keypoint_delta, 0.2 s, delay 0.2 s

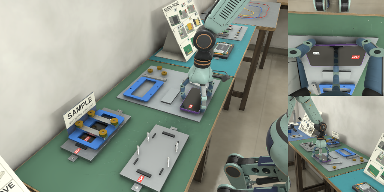R 200 530 761, 0 100 0, -83 0 -55, 109, tips 0 -66 147, 58 32 147, -47 28 148. Base. Camera 554, -1 56 83, 100 2 0

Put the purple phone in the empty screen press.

R500497500488500492512500508t500501500i499501501m507495500 B500500500
